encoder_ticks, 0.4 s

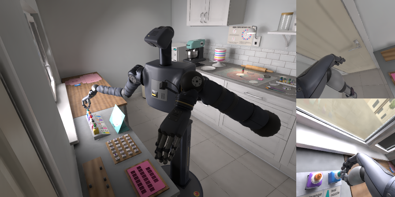R joints -20 42 66 66 44 -57 -14, 209 -827 135, 4 -5 -100, 61 -79 7, 7, tips 15 35 124, 24 58 125, 7 56 125, -10 43 56, -22 42 51. L joints 71 71 -37 122 76 -97 42, 465 324 474, 0 0 -100, -100 0 0, 96, tips 15 12 123, 21 -106 124, 4 -106 125, -13 -107 122, -28 -104 102. Torso joints 802. Base. Camera 809 578 860, -64 -63 -44, -67 74 -7
1823,2529,2800,2800,2547,1399,1892,7,15,35,124,24,58,125,7,56,125,-10,43,56,-22,42,51,2853,2853,1629,3437,2908,943,2530,96,15,12,123,21,-106,124,4,-106,125,-13,-107,122,-28,-104,102,802,0,0,2048

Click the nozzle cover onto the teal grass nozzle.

1811,2538,2815,2822,2553,1371,1897,13,15,33,124,24,60,125,7,59,125,-10,43,56,-21,41,51,2853,2852,1629,3436,2908,943,2530,96,15,12,123,21,-106,124,4,-106,125,-13,-107,122,-28,-104,102,802,0,0,2048
